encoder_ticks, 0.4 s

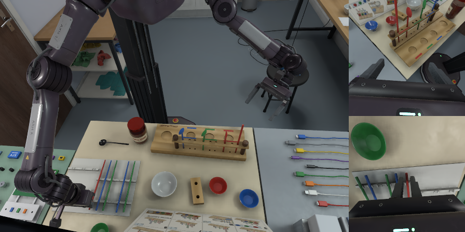R joints -17 54 15 37 -63 -16 84, 162 -664 45, -4 6 -100, -87 -50 0, 16. L joints 41 -15 38 31 -47 -87 -78, 542 -8 158, -24 -66 -71, -94 34 0, 110. Torso joints 945. Base. Camera 623 -640 831, -41 49 -77, 82 57 -9
1852,2662,2219,2472,1333,1864,3003,16,2511,1877,2479,2399,1515,1054,1158,110,945,0,0,2048

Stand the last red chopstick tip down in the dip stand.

1928,2645,2169,2382,1366,1867,2946,16,2511,1877,2480,2401,1514,1053,1159,110,945,0,0,2048
